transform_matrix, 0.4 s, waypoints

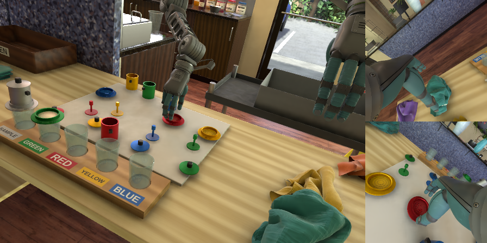R 343 -178 54, 0 0 -100, 100 4 0, 71, tips 15 3 124, 24 89 125, 6 90 125, -10 40 66. L 596 207 323, 0 0 -100, -100 0 0, 96, tips 15 12 123, 21 -106 124, 4 -106 125, -13 -107 122. Camera 1085 153 471, -81 -32 -49, -44 88 15
right matrix: -0.038 0.999 0.000 0.343 0.999 0.038 -0.004 -0.178 -0.004 -0.001 -1.000 0.054; gripper: 0.071; thumb: 0.015 0.003 0.124; index: 0.024 0.089 0.125; middle: 0.006 0.090 0.125; ring: -0.010 0.040 0.066
left matrix: 0.000 -1.000 -0.002 0.596 -1.000 0.000 0.000 0.207 0.000 0.002 -1.000 0.323; gripper: 0.096; thumb: 0.015 0.012 0.123; index: 0.021 -0.106 0.124; middle: 0.004 -0.106 0.125; ring: -0.013 -0.107 0.122

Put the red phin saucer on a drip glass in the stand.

right matrix: -0.038 0.999 -0.001 0.340 0.999 0.038 -0.004 -0.177 -0.003 -0.001 -1.000 0.033; index: 0.023 0.090 0.125
left matrix: 0.001 -1.000 -0.002 0.596 -1.000 -0.001 0.000 0.206 0.000 0.002 -1.000 0.323
